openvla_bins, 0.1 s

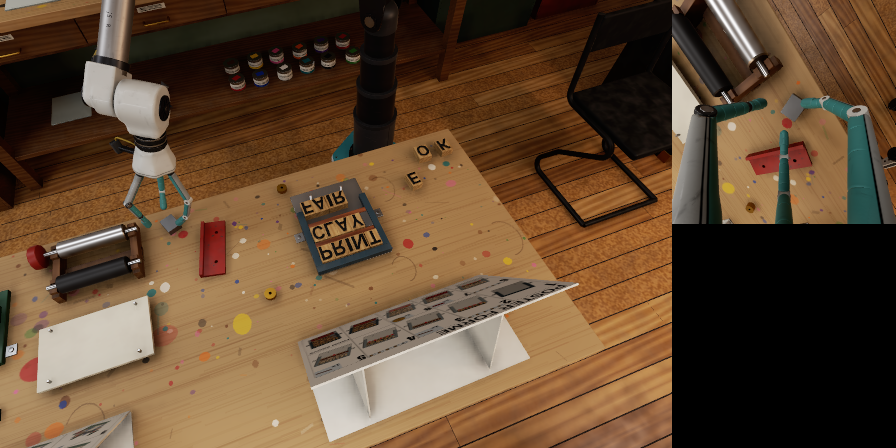R -400 -17 958, -18 69 70, 68 -42 59, 59, tips 0 -36 199, 31 18 199, -31 18 200. Base. Camera 839, -3 -54 -84

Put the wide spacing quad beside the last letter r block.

128 128 128 128 128 128 86 128 128 128 128 128 128 128 128 128 128 128 128
